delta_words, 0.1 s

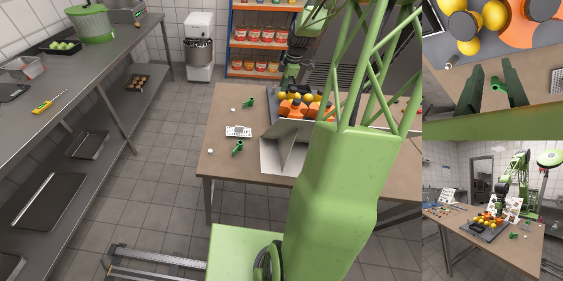R 347 488 740, 0 100 1, -12 0 -99, 30. Base. Camera 622, 0 77 64, 100 0 0

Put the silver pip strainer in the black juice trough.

R left 42 down 4 near 34 tipaway 0 B500500500
